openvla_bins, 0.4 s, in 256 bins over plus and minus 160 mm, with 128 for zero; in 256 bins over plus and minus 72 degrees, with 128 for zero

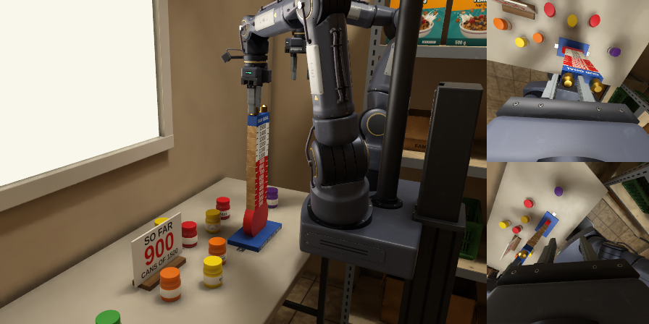R 193 -284 1302, -1 95 30, 96 -7 27, 46. L 32 -158 1158, -1 95 30, 34 -28 90, 36. Base. Camera 626, 1 -95 -30

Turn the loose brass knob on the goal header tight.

128 128 128 128 128 128 107 128 128 128 129 47 102 84 128 128 128
